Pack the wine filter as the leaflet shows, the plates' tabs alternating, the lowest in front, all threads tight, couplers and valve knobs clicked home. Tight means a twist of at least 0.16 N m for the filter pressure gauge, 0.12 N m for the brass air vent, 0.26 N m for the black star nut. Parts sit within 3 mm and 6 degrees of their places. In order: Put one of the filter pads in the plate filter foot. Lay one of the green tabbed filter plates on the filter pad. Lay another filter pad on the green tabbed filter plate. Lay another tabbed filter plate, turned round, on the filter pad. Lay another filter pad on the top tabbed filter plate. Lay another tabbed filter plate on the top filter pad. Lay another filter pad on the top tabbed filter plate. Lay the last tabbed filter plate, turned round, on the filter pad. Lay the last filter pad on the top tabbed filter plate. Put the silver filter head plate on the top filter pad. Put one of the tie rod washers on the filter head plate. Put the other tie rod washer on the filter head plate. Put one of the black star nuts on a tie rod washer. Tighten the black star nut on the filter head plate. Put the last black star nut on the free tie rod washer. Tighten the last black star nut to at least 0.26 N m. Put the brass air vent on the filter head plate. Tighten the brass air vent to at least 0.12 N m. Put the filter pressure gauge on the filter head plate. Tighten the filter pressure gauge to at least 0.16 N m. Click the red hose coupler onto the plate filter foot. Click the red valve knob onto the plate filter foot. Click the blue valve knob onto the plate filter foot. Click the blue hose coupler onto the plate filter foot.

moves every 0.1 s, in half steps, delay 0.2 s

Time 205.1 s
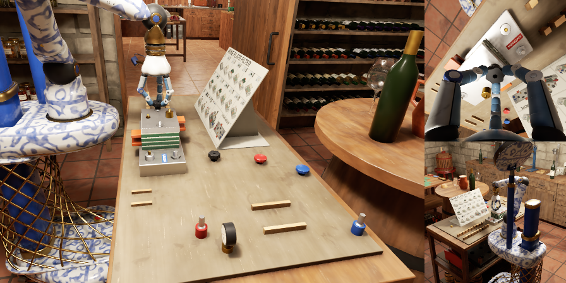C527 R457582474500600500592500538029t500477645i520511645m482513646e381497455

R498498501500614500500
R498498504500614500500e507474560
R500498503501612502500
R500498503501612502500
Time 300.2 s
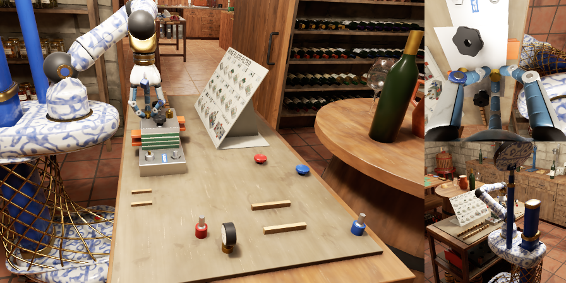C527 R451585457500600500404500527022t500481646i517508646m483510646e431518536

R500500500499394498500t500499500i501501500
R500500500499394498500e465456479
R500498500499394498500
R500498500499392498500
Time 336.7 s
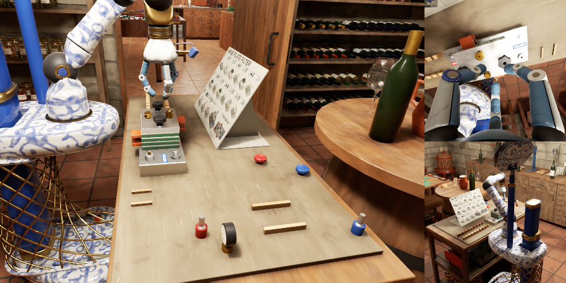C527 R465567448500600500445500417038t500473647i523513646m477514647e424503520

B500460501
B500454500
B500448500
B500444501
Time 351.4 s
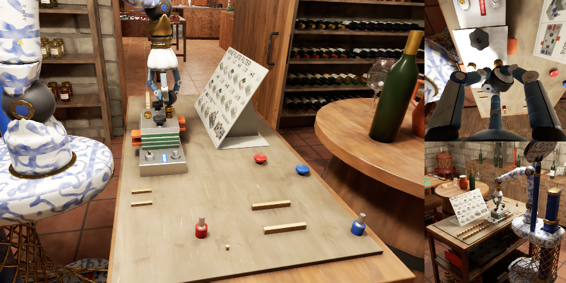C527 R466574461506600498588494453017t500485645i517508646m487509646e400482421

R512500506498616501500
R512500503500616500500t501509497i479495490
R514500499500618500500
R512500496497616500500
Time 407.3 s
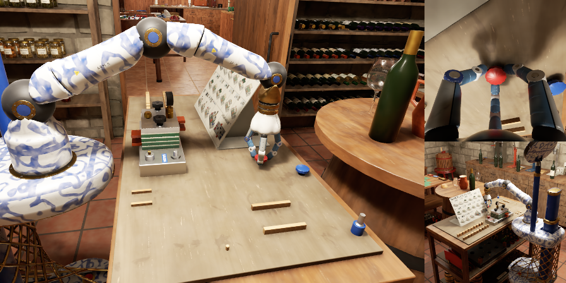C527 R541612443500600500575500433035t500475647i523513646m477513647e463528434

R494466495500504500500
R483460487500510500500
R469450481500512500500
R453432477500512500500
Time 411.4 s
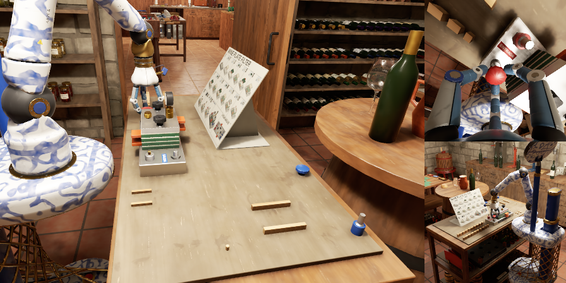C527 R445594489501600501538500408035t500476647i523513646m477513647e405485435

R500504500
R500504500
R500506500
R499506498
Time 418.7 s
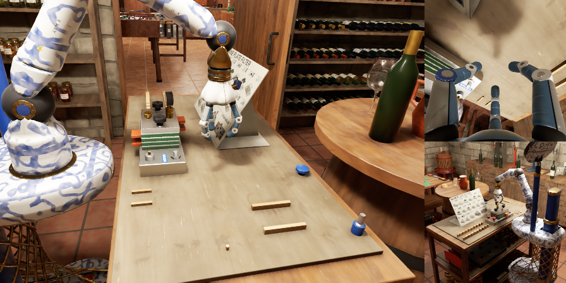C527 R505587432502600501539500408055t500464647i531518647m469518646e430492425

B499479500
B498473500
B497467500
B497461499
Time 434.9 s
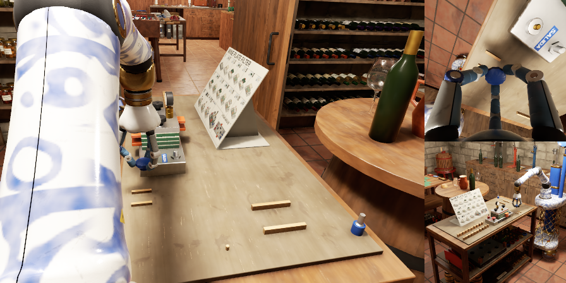C527 R459593400500600500597500526034t500477646i521512646m476514646e463509321

B500504496
B500506488
B500511478
B500515469
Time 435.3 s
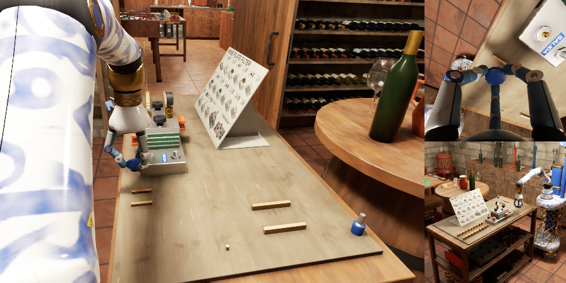C527 R455593399500600500597500525034t500477646i521512646m476514646e459509320

B501520459
B501524451
B502528443
B502531436
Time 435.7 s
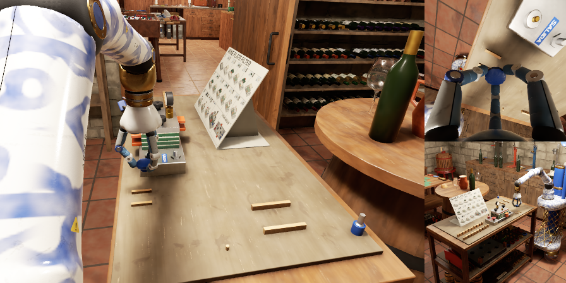C527 R463593399500600500599500517034t500477646i521512646m476514646e460509321

B502535429
B502537424
B503539420
B503541417
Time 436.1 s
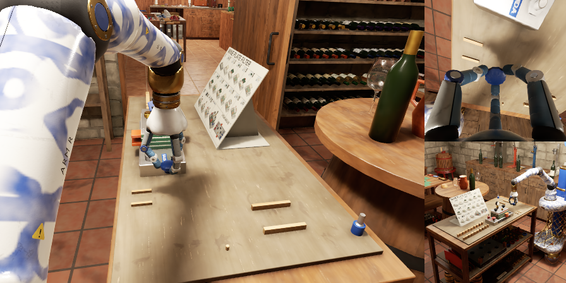C527 R478593397500600500600500499034t500477646i521512646m476514646e461509321

B503542415
B503542415
B504542416
B503541417
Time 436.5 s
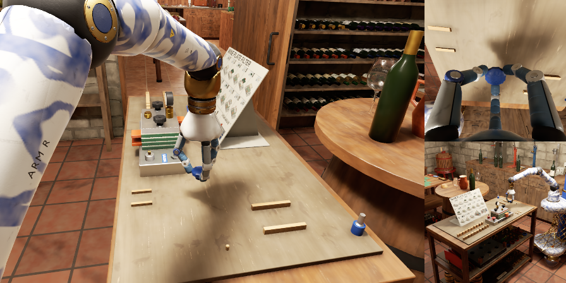C527 R497593391500600500597500475034t500477646i521512646m476514646e463509320

B503540420
Rt499511496i487493495m514491494 B502537425
B502535430
B502532436
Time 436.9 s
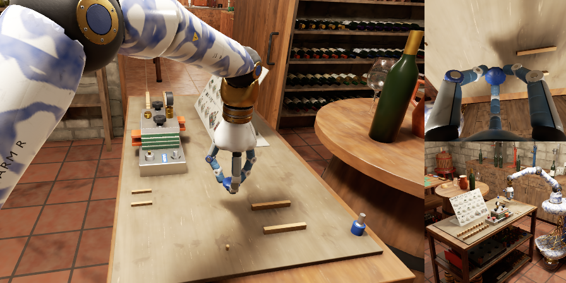C527 R515593380500600500588500453034t500477646i521512646m476514646e465509320

B502528443
B501524451
B501520459
B501516468
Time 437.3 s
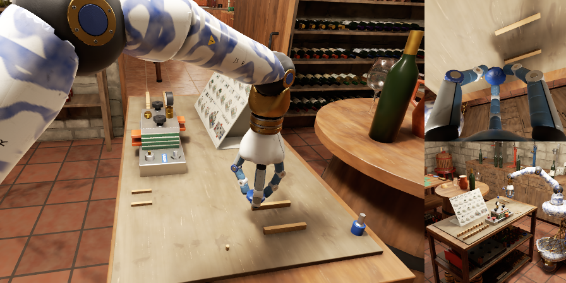C527 R526593369500600500578500437034t500477647i521512647m476514646e466509319

B500511478
B500506488
hold
hold
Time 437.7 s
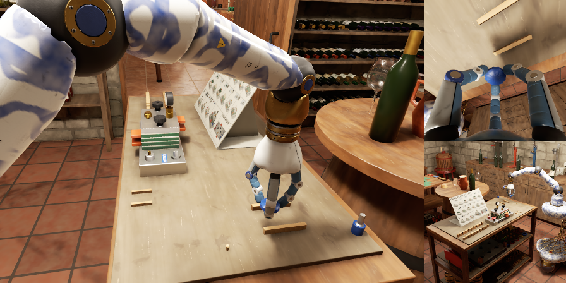C527 R532593363500600500571500430034t500477647i521512647m476514646e466509319

hold
hold
R483498515500496500500
R463498530500490500500
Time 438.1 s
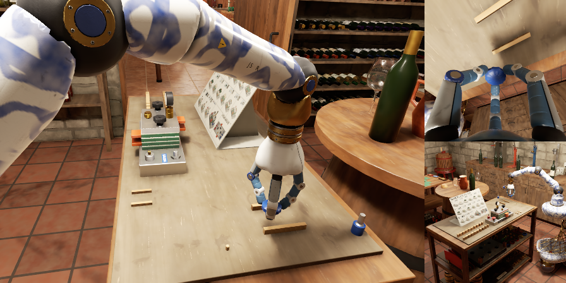C527 R532593362500600500571500429034t500477647i521512647m476514646e466509319

R438496551500486500500
R422494565500482500500
R408494578500482500500
R400494584500482500500
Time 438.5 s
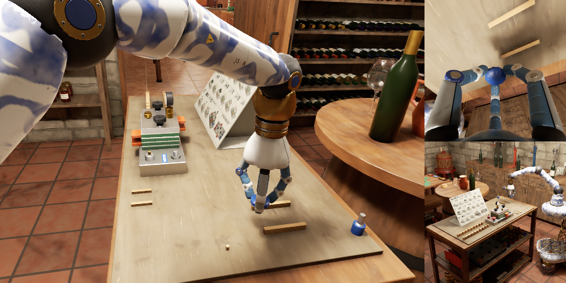C527 R525593368500600500575500434034t500477647i521512647m476514646e463508321

R398492588498482501500
R400492586500482503500
R400494586501484502500
R399492585500486500500
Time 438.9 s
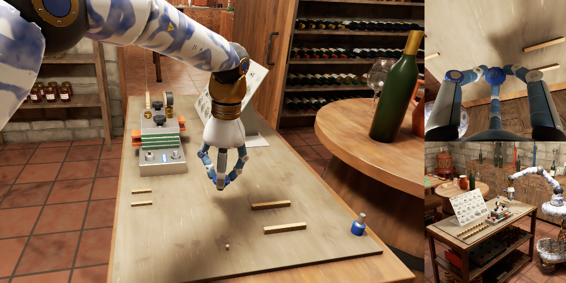C527 R505592385500600500583500444034t500477647i521512647m476514646e453506326

R399492585500486500500
R400494586501486502500i488492494m515492493
R403494584501488502500
R405492583500490500500
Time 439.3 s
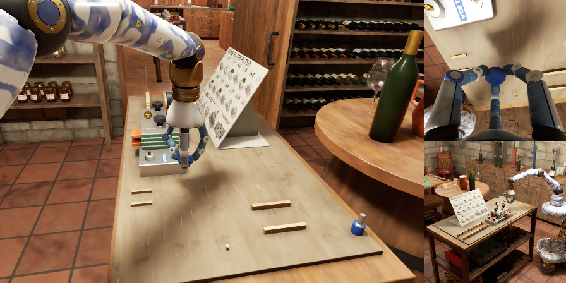C527 R483590403500600500589500454034t500477647i521512647m476514646e445509334

R418492571500492500500
R434496556
R461506534503498500500
R480512520503498500500
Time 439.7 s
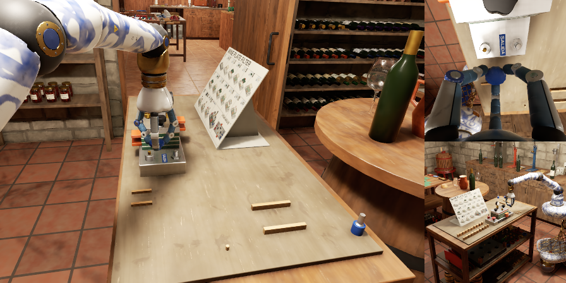C527 R464589419500600499592499461034t500476647i522512646m477514646e438518343

R495510506
hold
R500500500
hold
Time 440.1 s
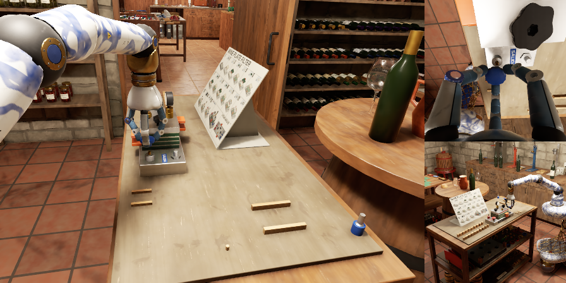C527 R458590424500600500592500462034t500476647i522512646m477514646e436522346

Rt499511496i487494495m513491494
R501504502
R502508503
R504510505501498502500
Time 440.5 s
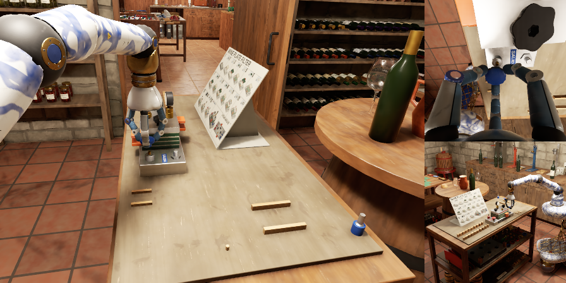C527 R458591425500600500592500462034t500476647i522512647m477514646e436522346

R502510503
R502508503503498500500
R502510503
R502508503503500500500
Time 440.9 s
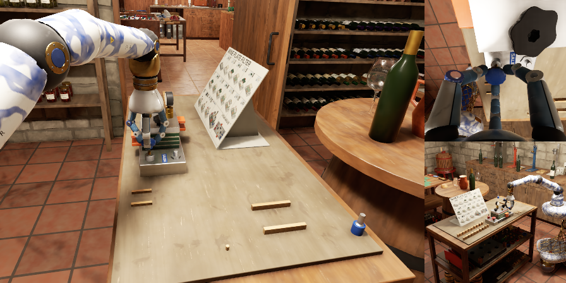C527 R459593425499600501593501463034t500476647i521512647m477514646e437523347

R502508503
R500504500
R500504500
R500504500
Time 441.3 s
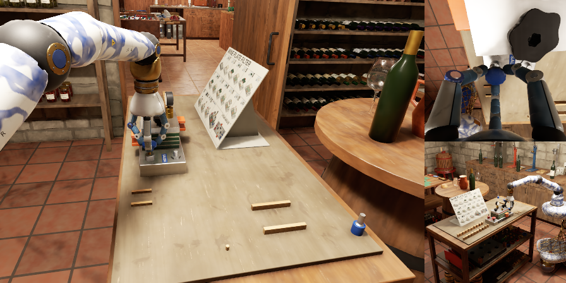C527 R459595426499600502593502463034t500476647i521512647m477514646e437524347

R500506500
R500506500
R500508500
R500508500
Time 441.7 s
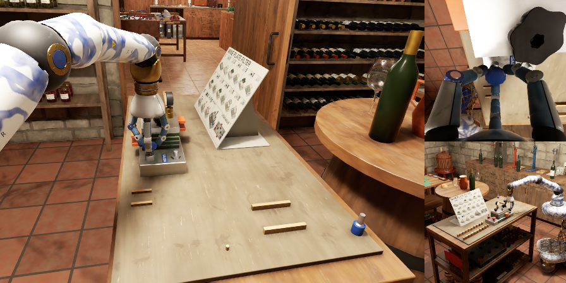C527 R459596426499600502593502463034t500476647i521512647m477514646e437524347

R500512500
R500510500
R500510500
R500508500
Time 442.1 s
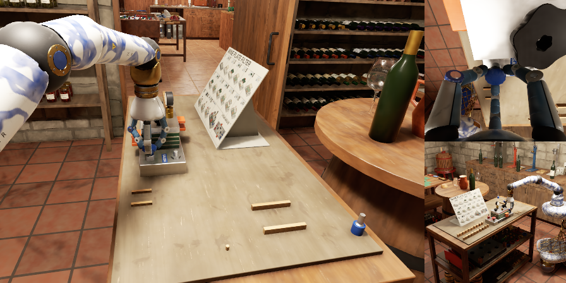C527 R459598426499600502593502463034t500476647i521512647m477514646e437524347

R500500500
hold
hold
hold
hold
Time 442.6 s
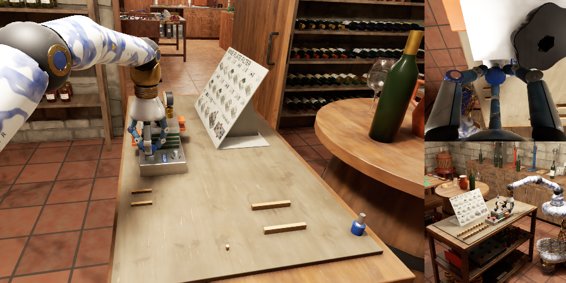C527 R459598426499600502593502463034t500476647i521512647m477514646e437524348

hold
R502500499
R502502499t499518492i479488489m521487490
R502508499t499526486i469483480m530482481
R502516499t499526486m531481481
R502522499498500501500t499526486
R502528499t499526486m531481481
Ri469482479m531482481
hold
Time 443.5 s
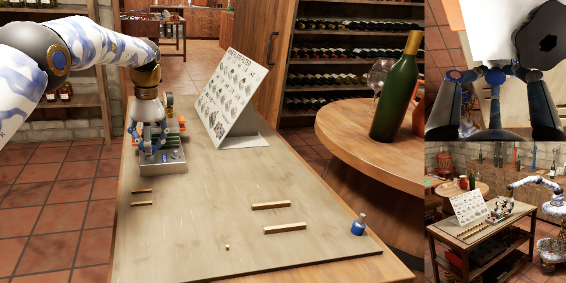C527 R459598426499600503593502463032t500477646i521512646m477513645e437525348

R502518499
R502510499
R502502499
R502496499
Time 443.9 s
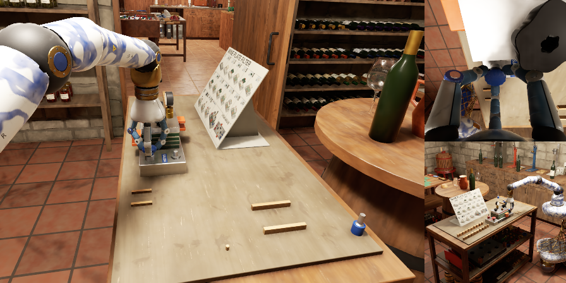C527 R459599426499600502593502463032t500477646i521511645m477513645e437525348

R502496499
R502496499
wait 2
Rt500514495i483491492m517490493
Rt500500499i499500500m501500500
Rt500499500i501500500m499500500
Rt500499500i501501500m499501500
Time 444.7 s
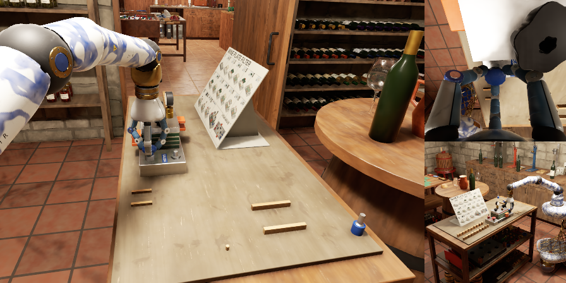C527 R459598426499600502593502463033t500477646i521511646m477513645e437525348

Rt500499499i501501499m499501499
Rt500499499i501501499m499501499
Rt500491499i508505500m493505500
Rt500490500
Rt500493501m495503502
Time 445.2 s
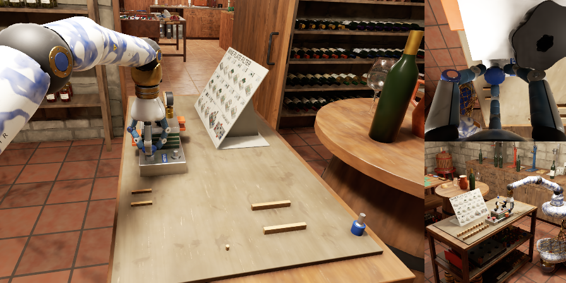C527 R459598426499600502593502463039t500472646i523513646m474514645e438525348

Rm499500501
R500490500
R500476500
R504470492
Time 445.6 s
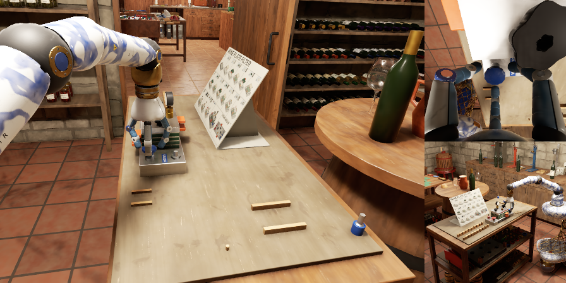C527 R459598426499600502593502463055t500464647i530517646m469518647e438525348

R512476476
R524484452500500503500
R535486432501500504500
R547484416499500506500
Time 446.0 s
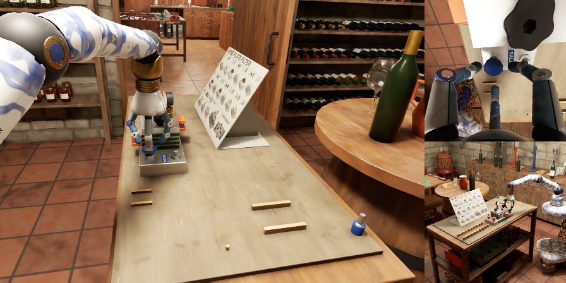C527 R461593423499600502593502463055t500464647i531517646m469517647e438521346

R553482404499500506500
R558484397
R560486393
R562490395499500498500
